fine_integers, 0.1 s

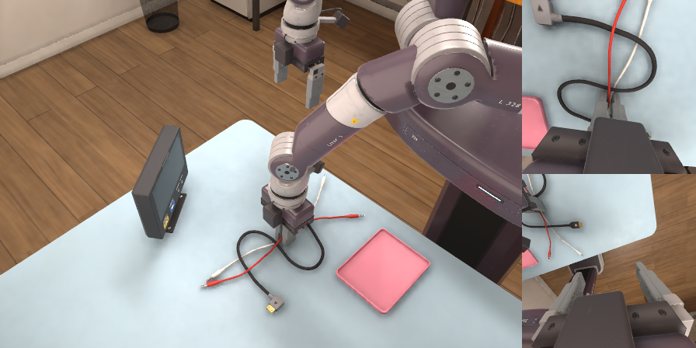R 248 -331 190, 0 0 -100, 0 -100 0, 94. L 408 -149 12, 0 1 -100, 7 -100 -1, 11. Base. Camera 741 242 762, -38 -55 -74, -81 58 -1
24825,-33101,18987,-31394,-3,31,9400,40842,-14866,1213,-31346,-1023,49,1086,0,0,0

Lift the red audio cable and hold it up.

24842,-33120,18985,-31409,-3,33,9400,40823,-14834,1127,-31333,-1019,65,0,-1,-4,0
